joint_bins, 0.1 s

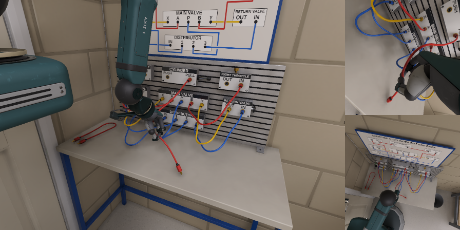R joints 12 58 134 -52 -29, 440 -82 117, 4 -31 -95, 98 19 -2, 0, tips 18 36 106, 19 52 108, 7 45 64. Torso joints 787. Camera -59 -391 466, 81 43 -39, 47 -88 2

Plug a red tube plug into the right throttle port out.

129 128 127 129 128 1 127 125 131 127 132 131 128 128 130 128
